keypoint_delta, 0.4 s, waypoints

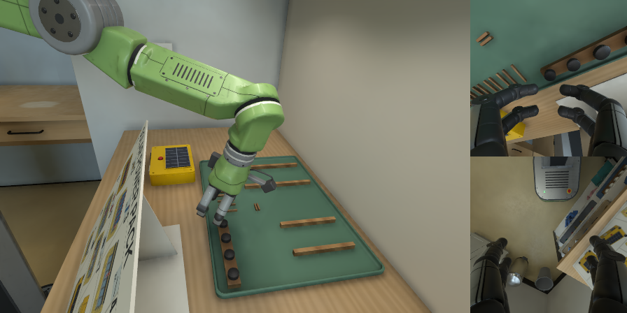R -449 180 55, 0 100 0, 68 0 73, 126, tips 18 -74 147, 18 74 147, -18 74 147, -18 -74 147. L -26 379 432, -28 96 9, -32 0 -95, 29, tips 18 22 130, 18 -22 130, -18 -22 130, -18 22 130. Base. Camera 1237, 2 49 87, 100 -5 0

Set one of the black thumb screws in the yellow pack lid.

R500500500500500500500500500r500500500 L498534499501499506499499497t500500500i500500500m500499500r500500500 B500500500
